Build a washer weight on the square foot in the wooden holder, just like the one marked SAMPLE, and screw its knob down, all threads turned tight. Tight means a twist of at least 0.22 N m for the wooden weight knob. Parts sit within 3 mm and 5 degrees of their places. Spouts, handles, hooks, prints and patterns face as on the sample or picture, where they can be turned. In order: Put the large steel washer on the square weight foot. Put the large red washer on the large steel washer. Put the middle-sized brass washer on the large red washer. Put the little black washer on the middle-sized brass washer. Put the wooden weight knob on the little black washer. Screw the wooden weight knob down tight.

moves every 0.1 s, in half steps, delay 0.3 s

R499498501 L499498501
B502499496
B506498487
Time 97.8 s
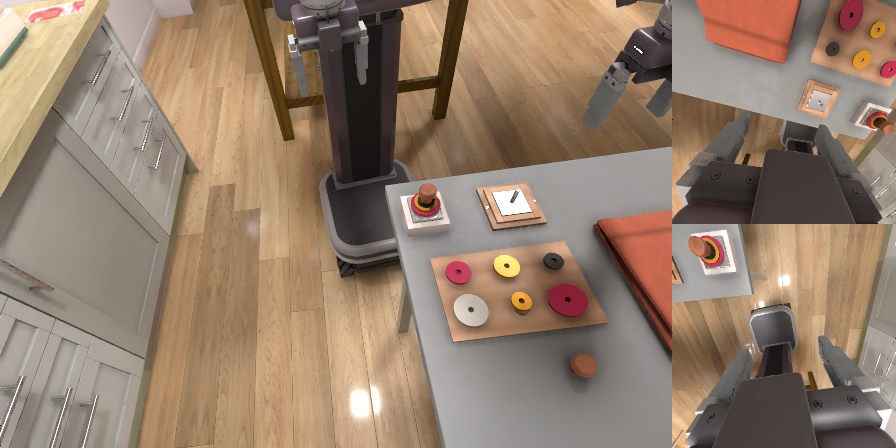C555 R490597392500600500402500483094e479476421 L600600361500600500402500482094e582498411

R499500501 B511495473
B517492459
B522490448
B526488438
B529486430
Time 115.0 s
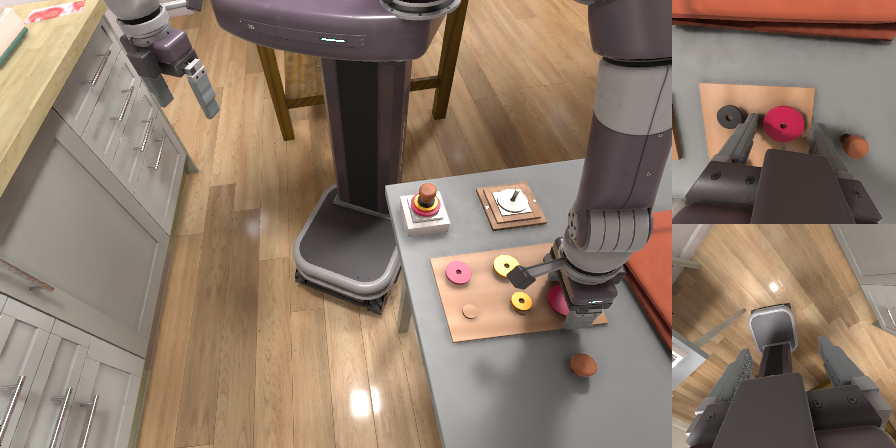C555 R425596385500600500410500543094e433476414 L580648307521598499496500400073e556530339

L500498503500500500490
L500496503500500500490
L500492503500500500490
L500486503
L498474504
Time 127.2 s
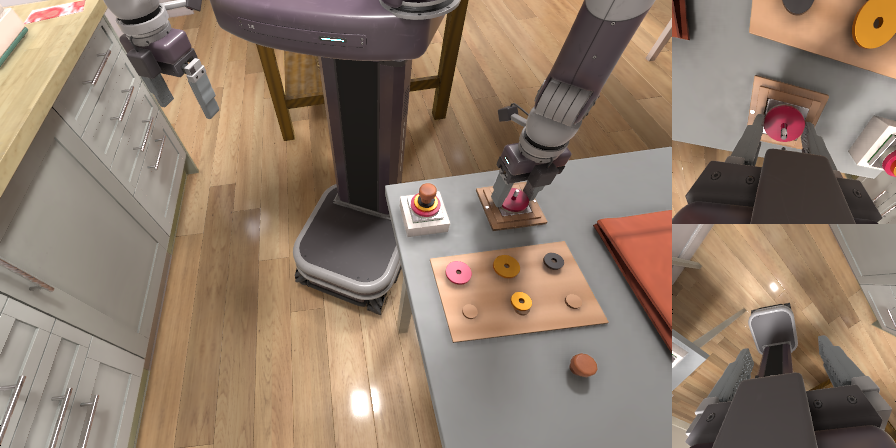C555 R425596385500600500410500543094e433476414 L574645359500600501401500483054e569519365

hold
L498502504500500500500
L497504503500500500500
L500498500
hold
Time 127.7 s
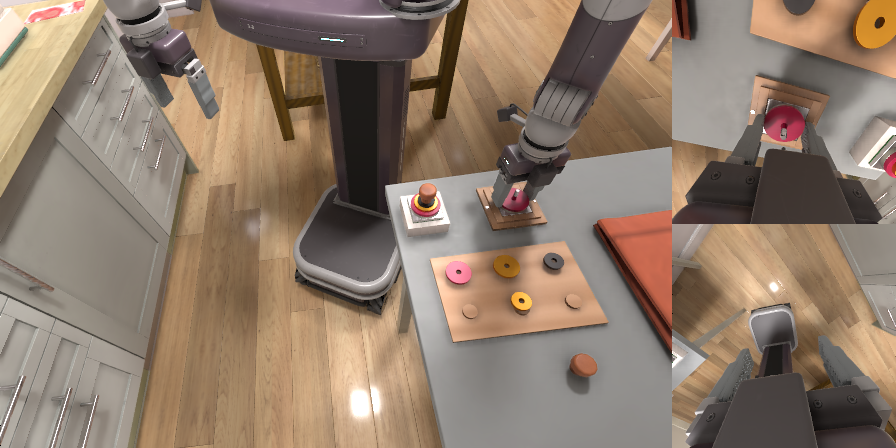C555 R425597385500600500410500543094e433476414 L574645359501600501401501483054e568519365

hold
L499498501
hold
L499498501500500500514
hold
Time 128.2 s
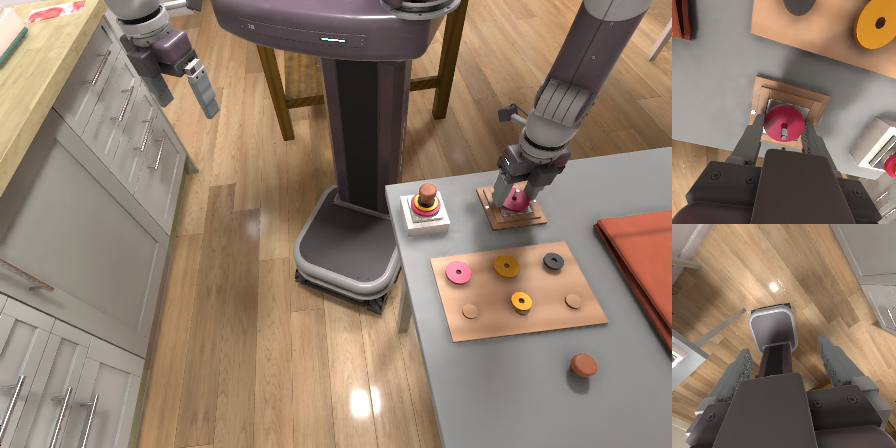C555 R425596385500600500410500543094e433476414 L574645359501600502401501483054e568519365

hold
hold
L499494501
L499484501
L495470491
L490454474
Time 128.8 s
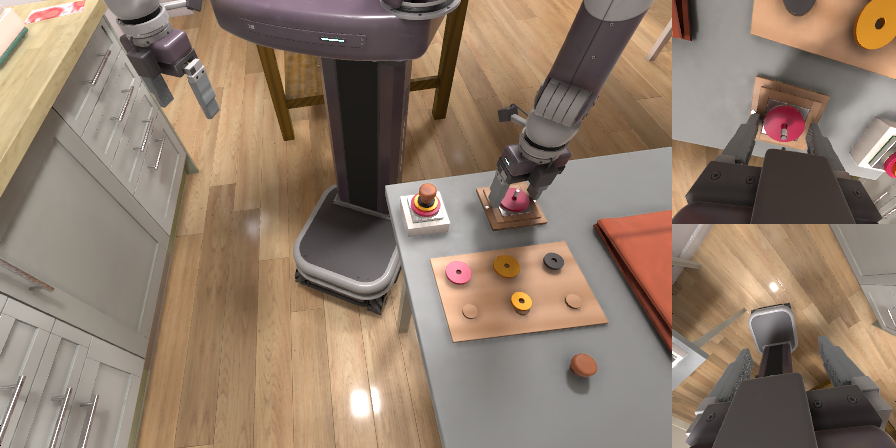C555 R425596385500600500410500543094e433476414 L574645359501600502401501483068e568519365

L488454468
L491474481
hold
hold
L501498501497500500500
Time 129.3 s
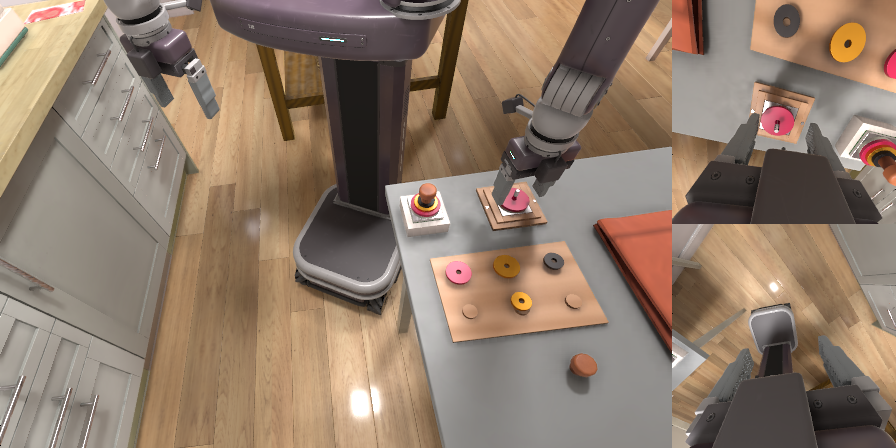C555 R425597385500600500410500543094e433476414 L572636354501600502401502483068e567511361

hold
hold
L500498503501500499500e494502505
Le491500511
Re499498496 L499498499500500500493e487502512
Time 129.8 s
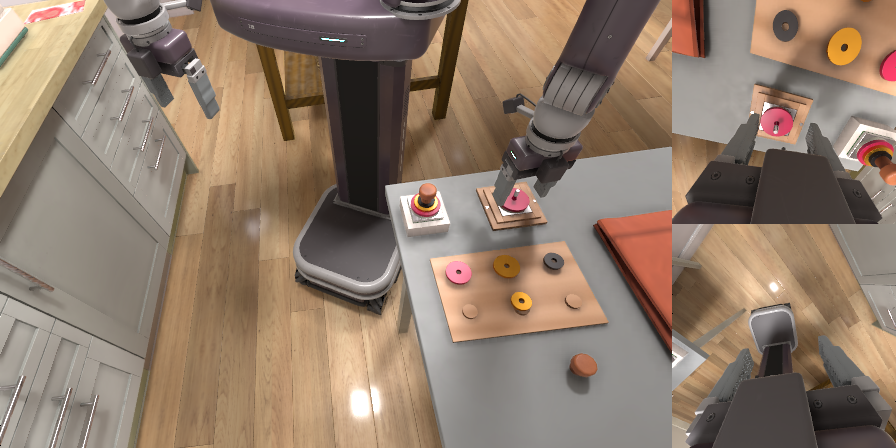C555 R425596385500600500410500543094e433476414 L572636354501600501401501483068e566510361

L486492467e477500489
Re498494489 L471490429e467498457
L464496412e462504448
L465498410e462508451
L470502422497500500500
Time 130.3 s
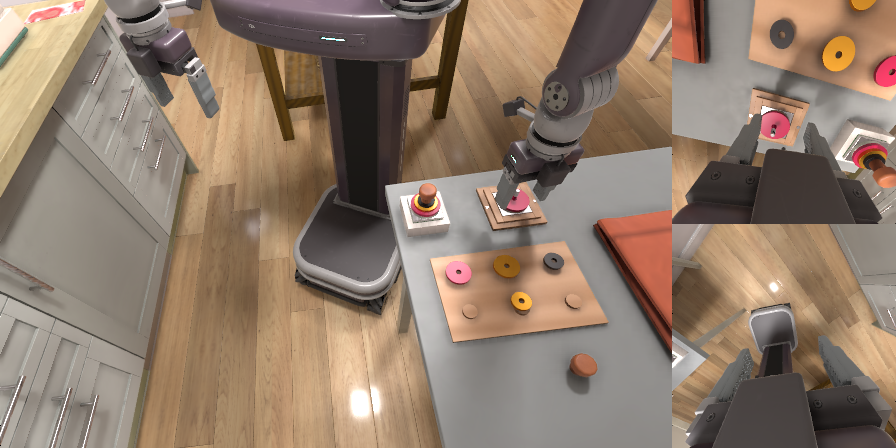C555 R425596385500600500410500543094e433476414 L570636350501600501401501483061e563510361

L475504434
L480510451
L485514462
L490514480
L495512491499500501500
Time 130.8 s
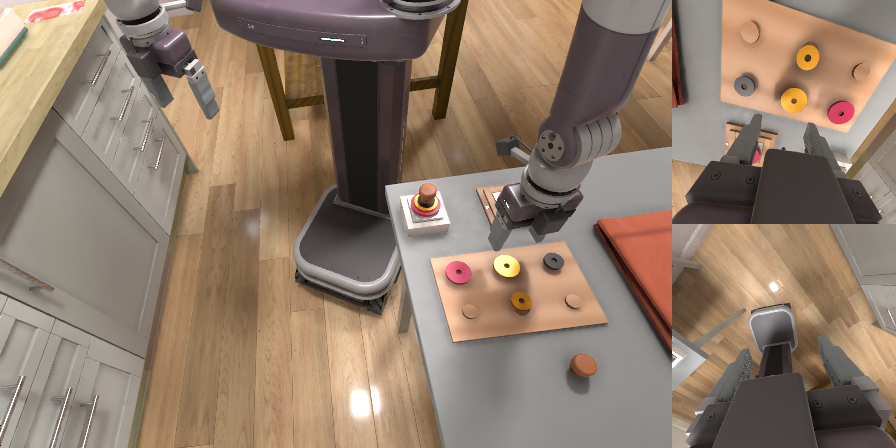C555 R425597385500600500410500543094e433476414 L562636329501600501401501483061e554512350

hold
L500500503
hold
hold
hold
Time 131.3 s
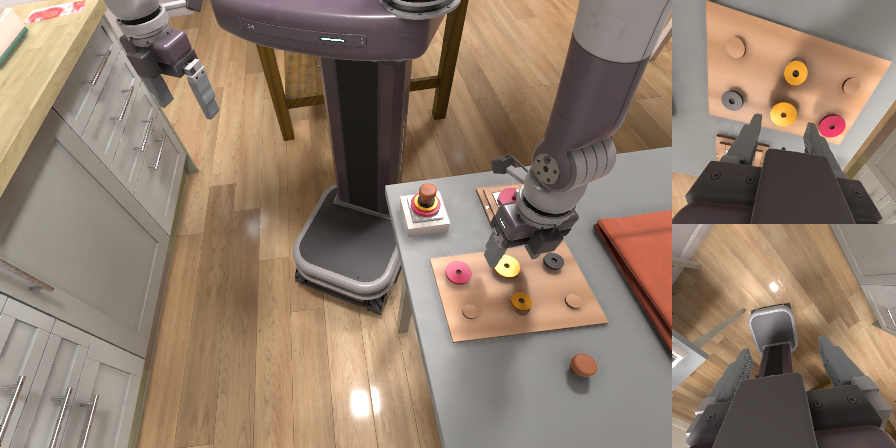C555 R425597385500600500410500543094e433476414 L561640325500600500401500483061e552517347

L500510503
L501522501
L500530500
L500530500497502500500
L500524500
L499514501
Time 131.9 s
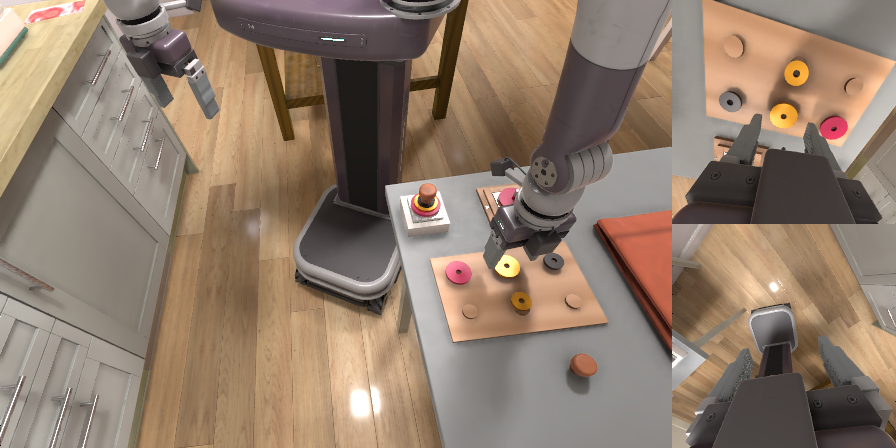C555 R425597385500600500410500543094e433476414 L561642325500600500401500483061e553519346

L499506501
hold
hold
L500498503500500500460
L500498503500500500460
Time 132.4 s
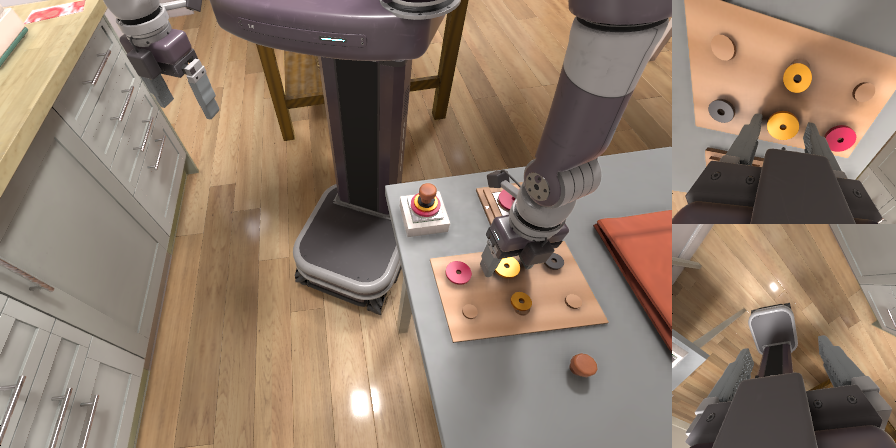C555 R425597385500600500410500543094e433476414 L561648324500600499401500484061e553524345

L500496503500500500460
L500496503500498500490
L499496501500498500490
L500486503500500500490
L501472507
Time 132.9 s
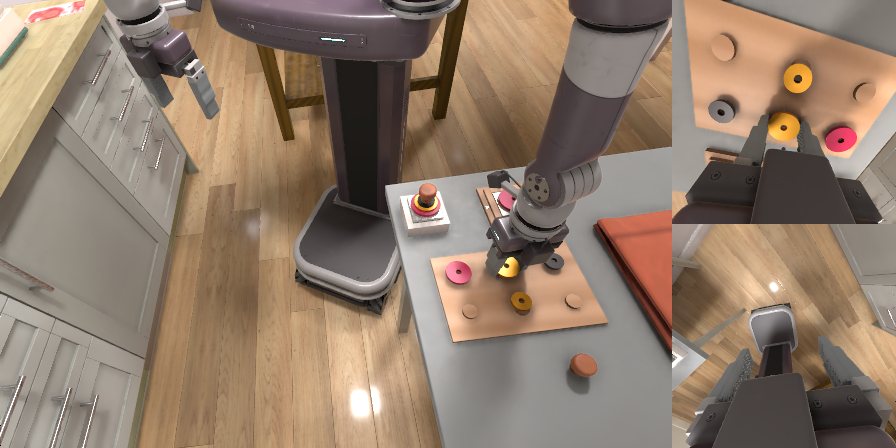C555 R425597385500600501410500543094e433476414 L561648324500600500401500484043e554524345

L505450520
L511436539
L520446568
L529468589
L532486595
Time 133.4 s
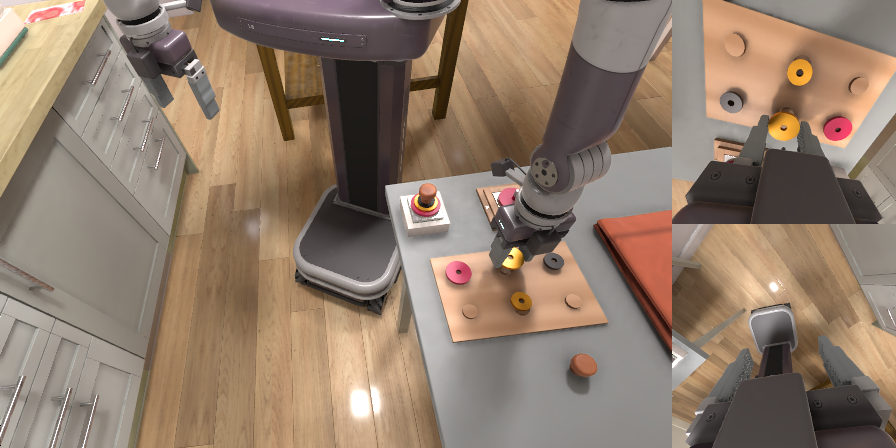C555 R425597385500600501410500543094e433476414 L562641327500600499401500483043e554519347

L531494588
L526498579
Re501500501 L520500568e543496521
L516502553e539498516
Re501500501 L513504542e532502514
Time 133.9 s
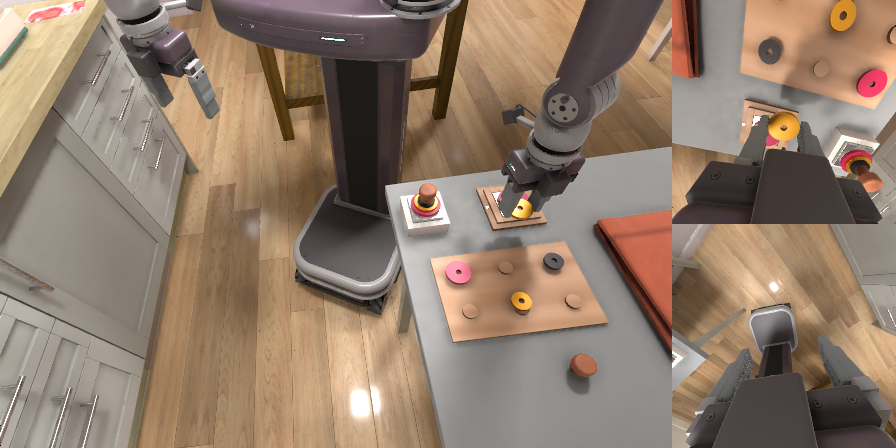C555 R425597385500600501410500543094e433476414 L570635348500600499401500483043e562509358

Re501500501 L508504527e522504510
L503502516
L501500507
hold
hold
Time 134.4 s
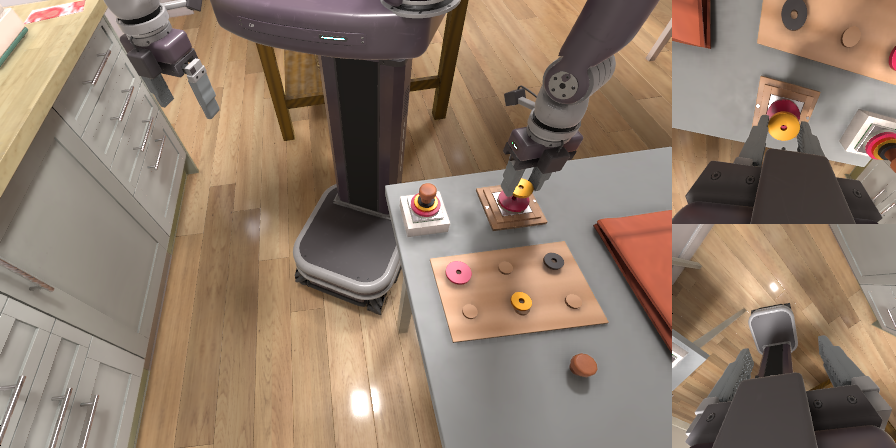C555 R425596385500600500410500543094e433476414 L574636358500600500401500483043e570509362

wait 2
L498500504
L498502504
L498506504
L499508501
L499508501
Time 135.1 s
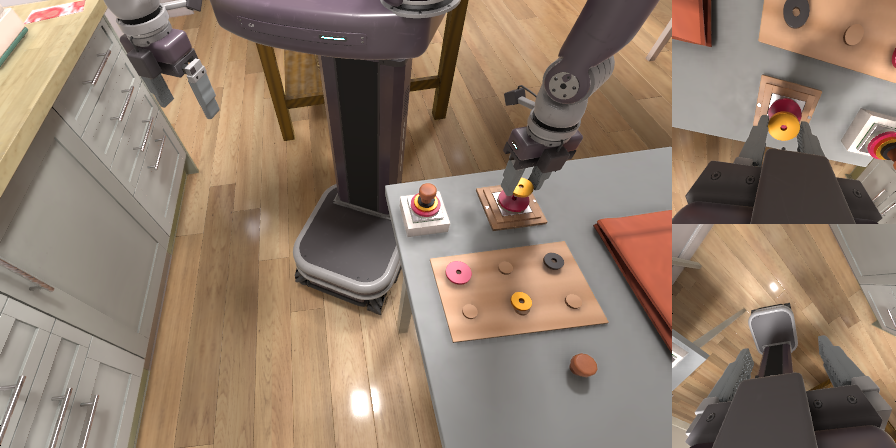C555 R425597385500600500410500543094e433476414 L574636359500600500401500483043e571509363

L500506500
L500506500
L500504503
L498504504
L496504504
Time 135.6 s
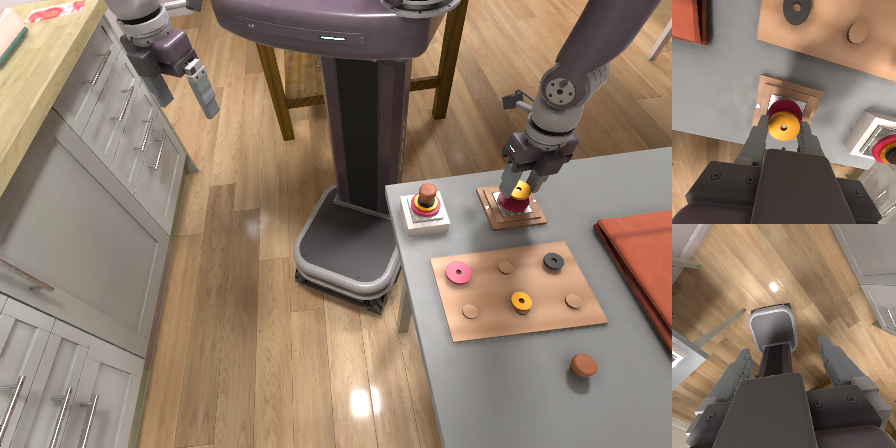C555 R425597385500600500410500543094e433476414 L574639359500600500401500483043e572512362

L497504503
L499504501
L499504501
L499506501
L500508503
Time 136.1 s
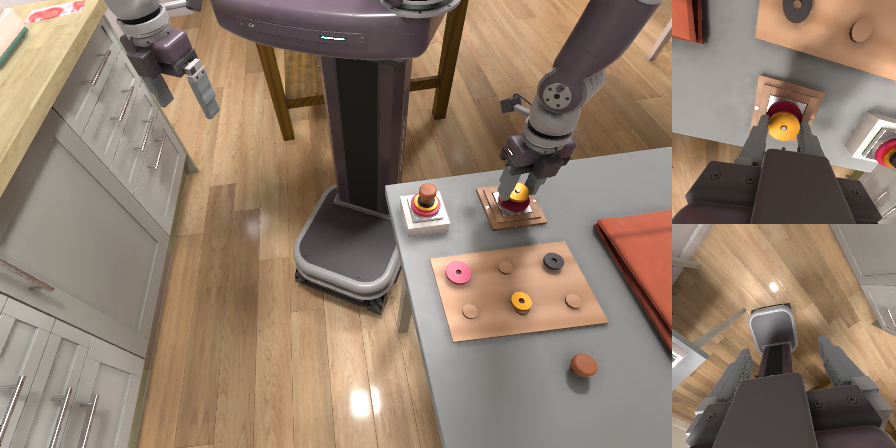C555 R425597385500600500410500543094e433476414 L574641359500600500401500483043e572514361

L500510503
L499510501
L499508501
L499504501
L499498501
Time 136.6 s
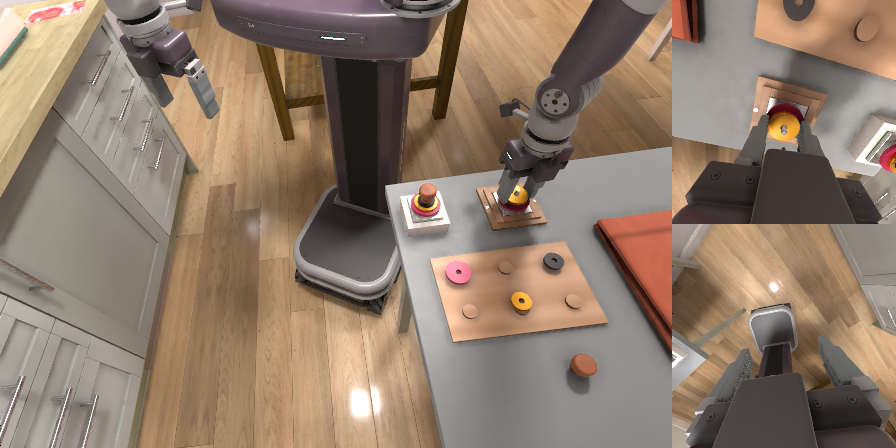C555 R425597385500600500410500543094e433476414 L574643359500600500401500483043e573516361

hold
hold
hold
hold
hold
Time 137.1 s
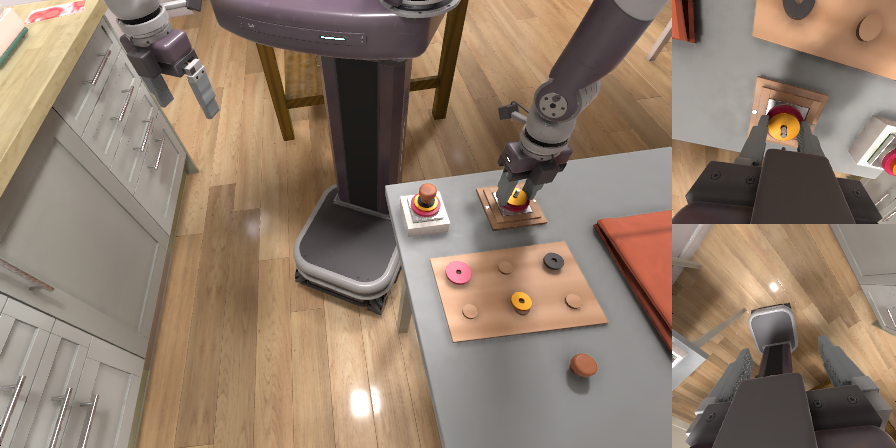C555 R425597385500600500410500543094e433476414 L574644359500600500401500483043e573517360

L500498503500500500514
hold
hold
L497488500
L499474496
L506460473
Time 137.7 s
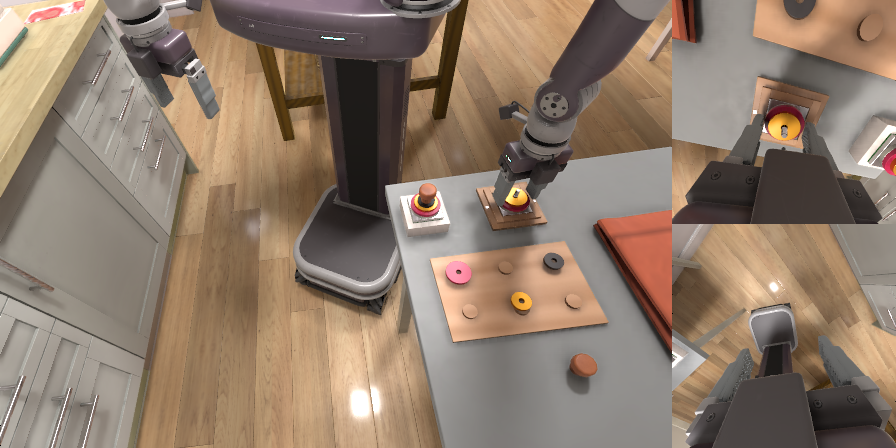C555 R425597385500600500410500543094e433476414 L574644359500600500401500483057e573517361

Re501500501 L511454447500500500492e485460481
L515466430
L517486429
L517496429
L515500427
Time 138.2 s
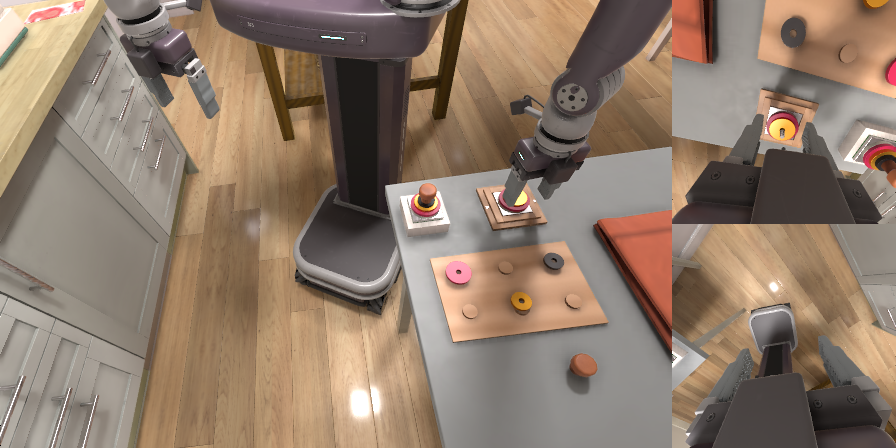C555 R425596385500600500410500543094e433476414 L575636352500600500401500483049e570510359

L517504426
L513508434
L511514450
L506516471
L504514486
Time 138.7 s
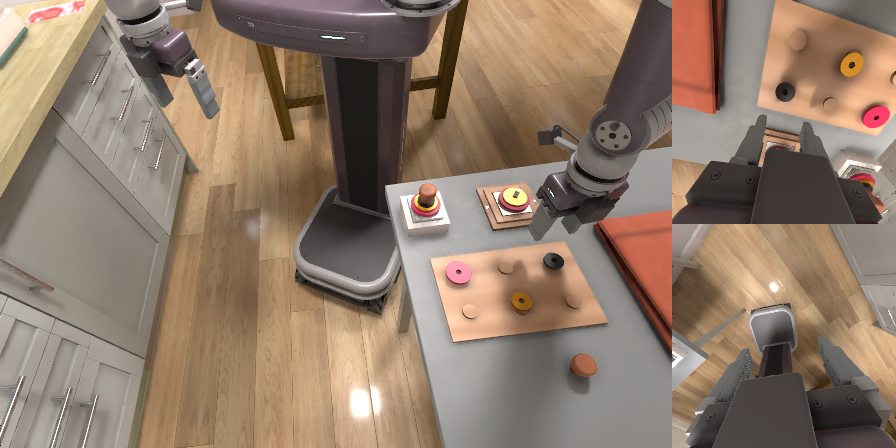C555 R425597385500600500410500543094e433476414 L580636332500600500401500483049e567512352

L500506497
hold
hold
L500498503
hold
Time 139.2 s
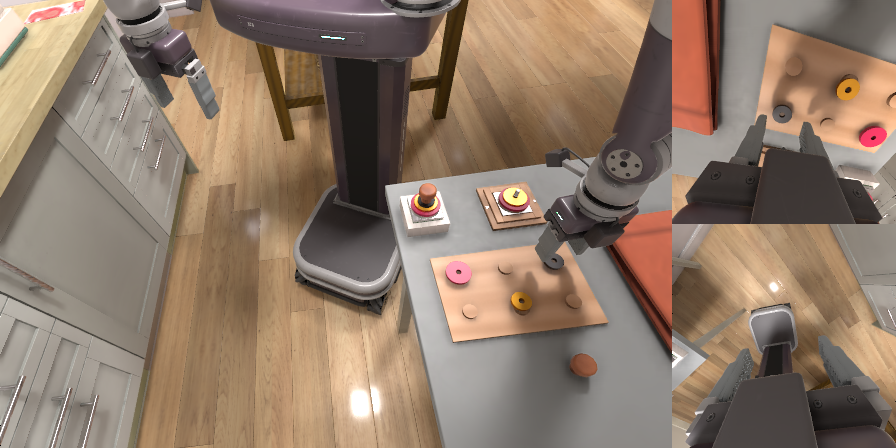C555 R425597385500600500410500543094e433476414 L581640326500600500401500483049e567518349

hold
L501510501
L503520500
L503528500
L501530501
L501524501
L500514503
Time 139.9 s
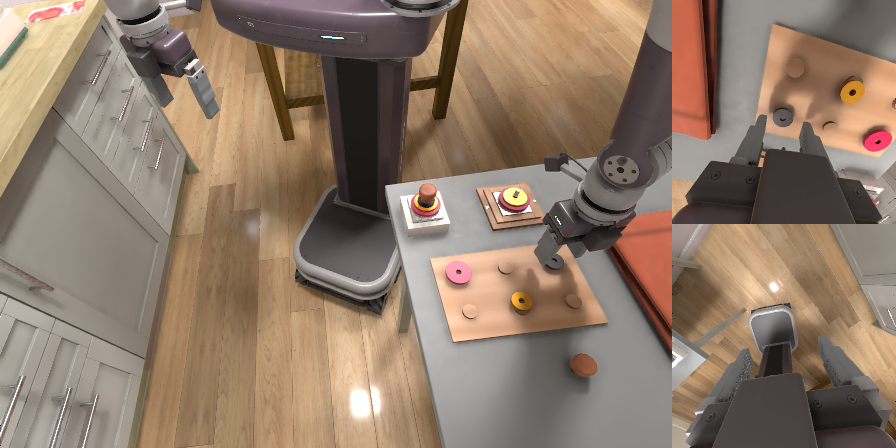C555 R425597385500600500410500543094e433476414 L581643326500600500401500483049e567520348

L499504501
L499500501
hold
L500498503499500499460
L500498503500500500460
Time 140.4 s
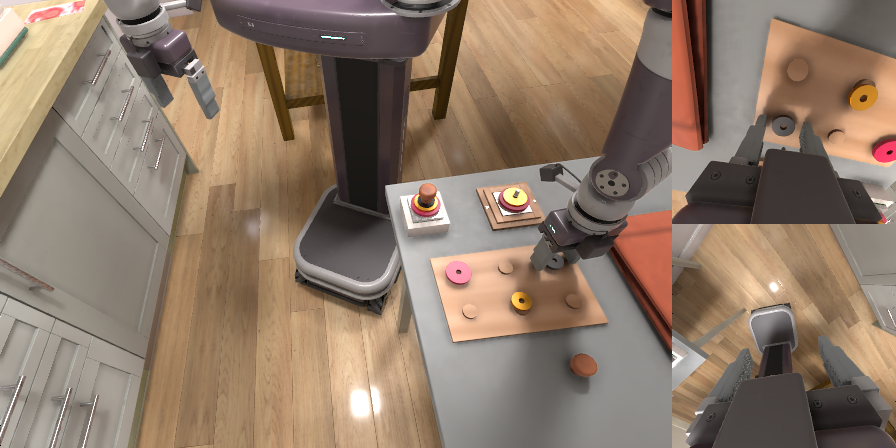C555 R425597385500600500410500543094e433476414 L581648326500600500401500483049e568525347

L499496501500500500460
L499496501500500500490
L499496501500500500490
L500486503500500500490
L500472506
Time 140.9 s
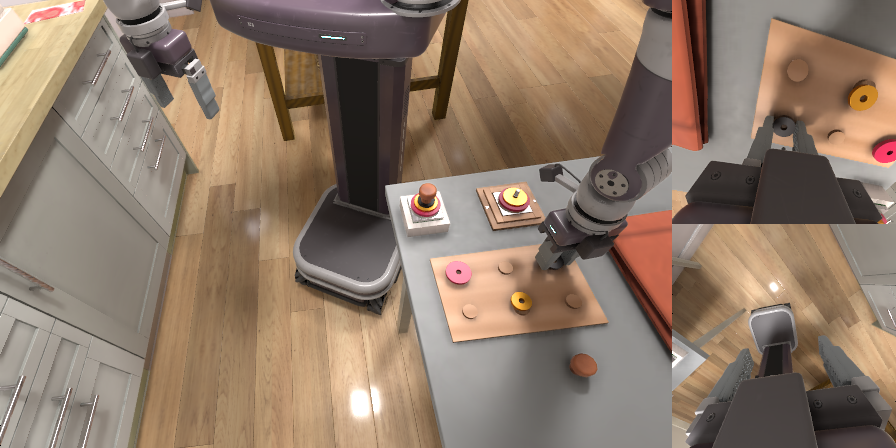C555 R425597385500600500410500543094e433476414 L581648326500600500401500483031e568525347

L496452520
L490440536
L484448563
L477466585
L475484592
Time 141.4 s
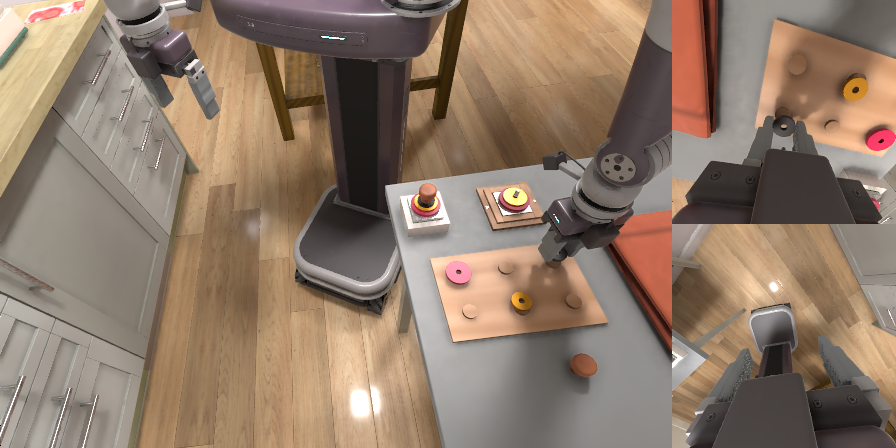C555 R425597385500600501410500543094e433476414 L581641328500600500401500483031e568520349

L477494588
L480500577
Re501500501 L482500564e518494517
L486500550e515498514
L488502540500500500500e511502512
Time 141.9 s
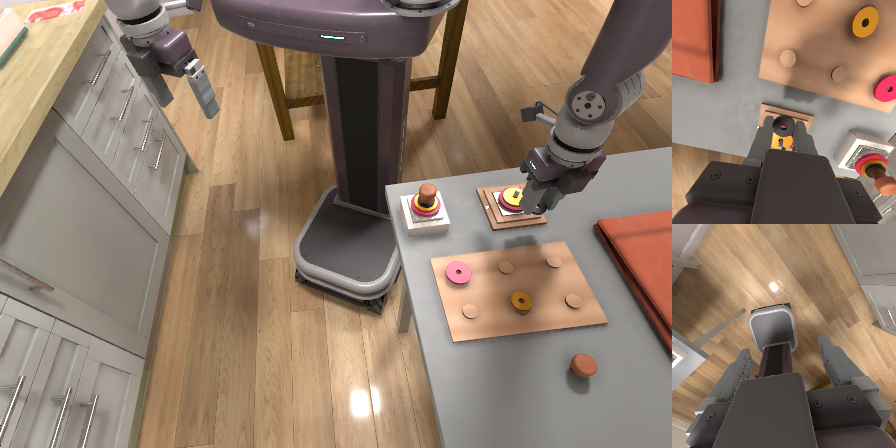C555 R425597385500600501410500543094e433476414 L576635348500600500401500483031e569509357

L492502526e507504507
L495502515e505504503
L498502507e503504500
Le500502500
L499498501
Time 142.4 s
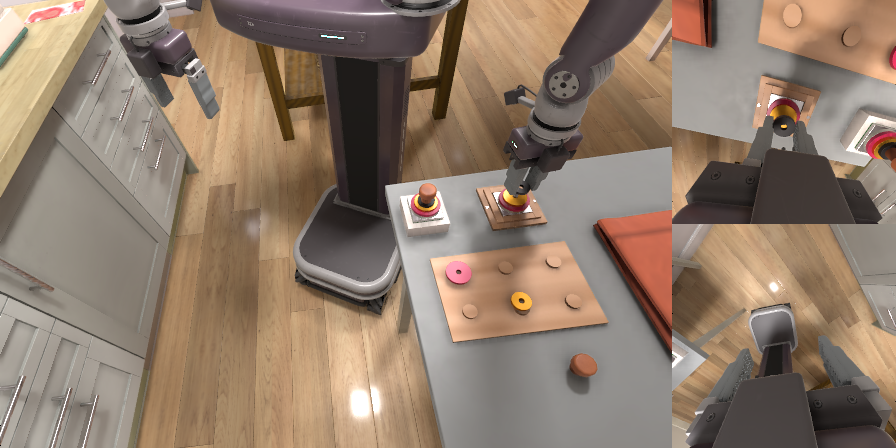C555 R425596385500600500410500543094e433476414 L574636359500600500401500483031e572509361

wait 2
L499500501
L500502503
L500506503
L500508503
L499508501
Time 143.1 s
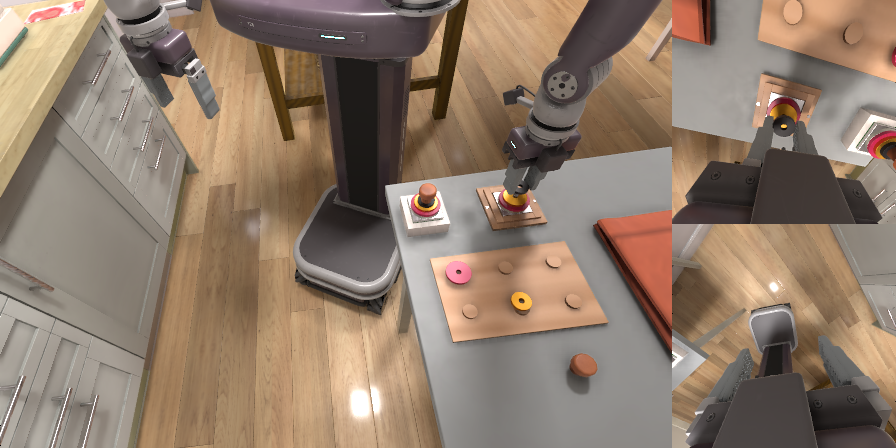C555 R425596385500600500410500543094e433476415 L573636359500600500401500483031e573509361

L499506501
L499506501
L498506504
L498504504
L497504503
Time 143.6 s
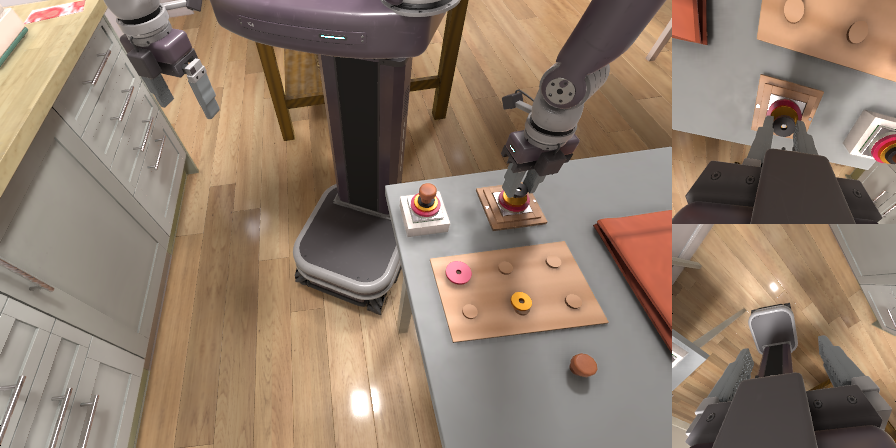C555 R425597385500600500410500543094e433476415 L574639359500600500401500483031e573512360

L497504503
L499504501
L499504501
L499506501
L500508503
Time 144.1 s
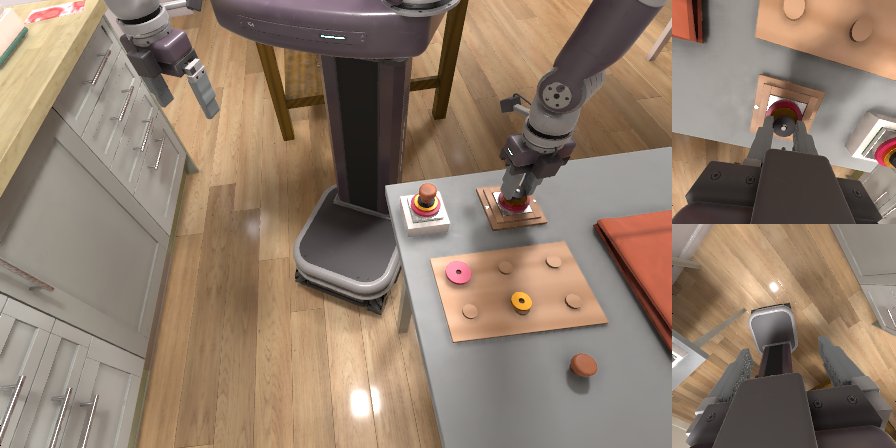C555 R425597385500600500410500543094e433476415 L573641359500600500401500483031e574513360

L499498501
hold
hold
hold
hold
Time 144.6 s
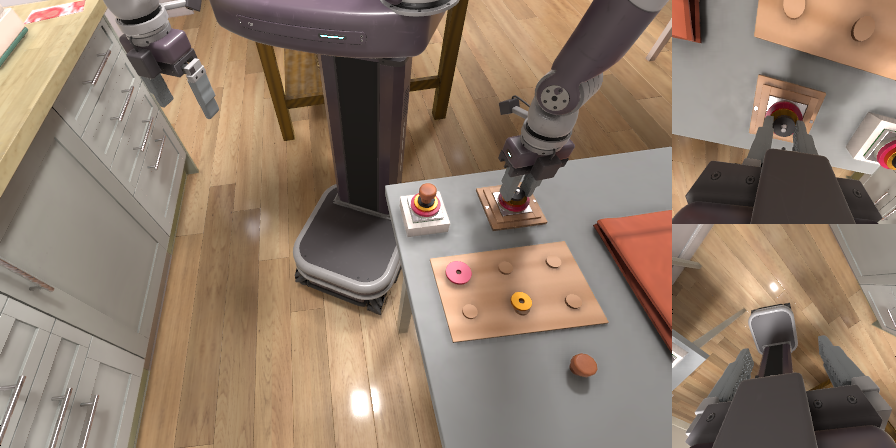C555 R425597385500600500410500543094e433476414 L573641360500600500401500483031e574515359

hold
hold
L501498501
hold
L500500503
hold
